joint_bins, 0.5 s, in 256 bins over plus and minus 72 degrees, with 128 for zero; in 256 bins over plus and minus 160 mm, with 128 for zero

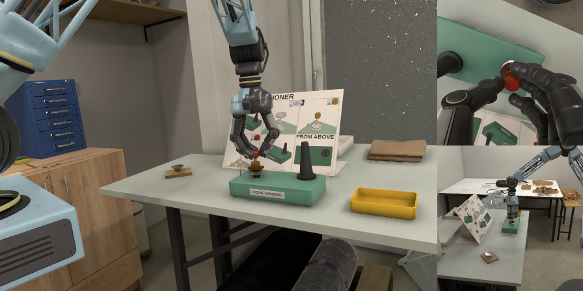R joints 37 39 50 105 -36 54 -90, 702 -3 131, 0 0 -100, -49 87 0, 22, tips 0 -20 175, 30 8 174, 0 25 179, -30 9 174. Torso joints 497. Camera 43 -577 321, 66 73 -19, 72 -68 -10

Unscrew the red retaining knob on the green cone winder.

126 126 125 128 131 126 138 51 128 122 128 128 133 128 128 134 127 128 133 128 128
